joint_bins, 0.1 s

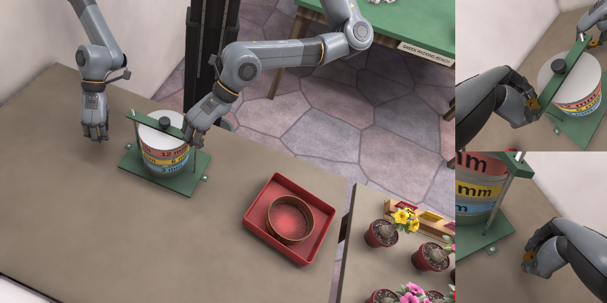R joints -18 55 -26 115 9 -42 48, 433 -323 871, 0 -1 -100, 100 1 0, 20, tips 17 26 124, 25 61 125, 6 65 125, -13 57 121. L joints 46 40 -66 111 38 -57 34, 518 -42 1006, 0 -1 -100, -68 74 0, 20, tips 16 -28 123, 25 -64 124, 6 -65 124, -14 -60 121. Torso joints 800. Base. Camera 1005 -62 1639, -56 13 -82, 2 99 14

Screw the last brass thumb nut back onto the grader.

126 137 135 141 137 121 128 14 128 127 128 128 128 128 128 128 128 128 128 128 128 128 128 128 128 128 128 14 128 128 128 128 128 128 128 128 128 128 128 128 128 128 128 128
